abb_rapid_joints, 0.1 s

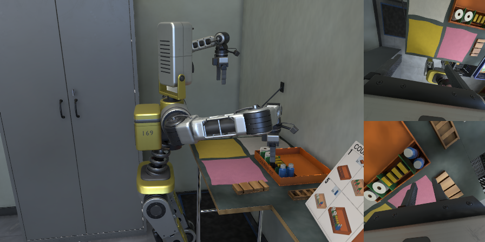R joints 109 35 -107 101 -79 79 -96, 457 -134 122, 7 0 -100, -36 -93 -3, 38. L joints -6 135 42 101 -37 104 -141, 311 258 387, 0 0 -100, 0 -100 0, 110. Torso joints 438. Base. Camera -30 -1273 674, 8 95 -31, 100 -9 -1
T_ROB_R: MoveAbsJ [109.1,35.2,-107.5,101.0,-79.3,79.1,-96.2], vmax, fine, tool0;
T_ROB_R: g_MoveTo 37.8;
T_ROB_L: MoveAbsJ [-6.2,135.4,42.5,101.3,-37.3,104.2,-141.1], vmax, fine, tool0;
T_ROB_L: g_MoveTo 110.0;
Set_torso [437.9];
Set_base [0.0,0.0,0.0];

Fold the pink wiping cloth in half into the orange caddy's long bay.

T_ROB_R: MoveAbsJ [110.7,35.6,-108.8,103.6,-77.3,78.4,-86.2], vmax, fine, tool0;
T_ROB_R: g_MoveTo 41.8;
T_ROB_L: MoveAbsJ [-6.2,135.4,42.5,101.2,-37.3,104.3,-141.1], vmax, fine, tool0;
Set_base [0.0,-0.1,0.0];
